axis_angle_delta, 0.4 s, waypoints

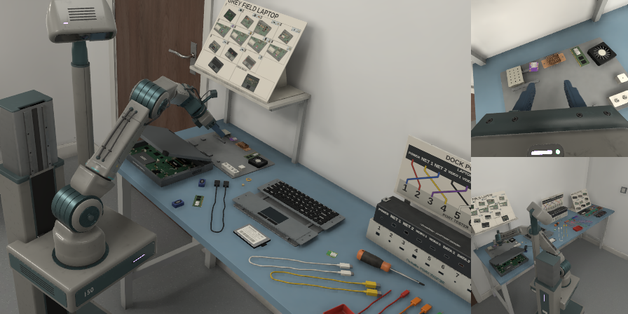R 16 720 88, 33 60 -73, 86 -51 -4, 53. Base. Camera 1124 -801 1013, -49 73 -48, 80 59 8

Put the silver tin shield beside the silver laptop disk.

position: -5.1 9.5 -1.4; rotation: 0.40 -0.31 0.86 14.9
base: 0.0 0.0 0.0
